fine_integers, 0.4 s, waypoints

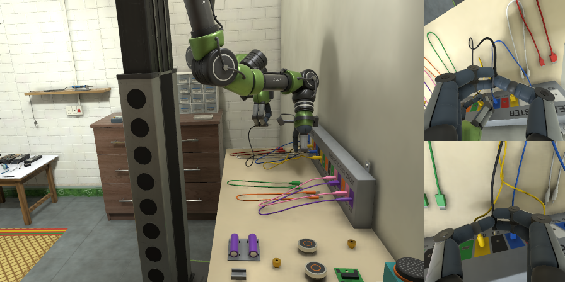R 383 25 869, -7 16 -98, -11 98 17, 0, tips 0 -8 126, 12 7 130, -12 9 130. L 259 115 940, 4 -12 -99, 34 94 -9, 0, tips 0 7 125, 12 -9 130, -12 -10 130. Base. Camera 321 -1067 1225, -21 94 -27, 98 20 -5
38277,2480,86940,1763,-30627,-2597,0,0,-825,12552,1152,690,12978,-1151,885,13047,25894,11461,93965,5216,30327,-1647,0,0,744,12494,1151,-905,13000,-1152,-966,13010,0,0,0

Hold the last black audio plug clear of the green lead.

39332,3309,85740,1990,-30570,-2475,0,0,865,11313,1151,-720,11947,-1152,-767,11879,25421,11773,93965,5440,30332,-1460,0,0,-854,11295,1152,651,11973,-1152,690,11984,-7,12,1
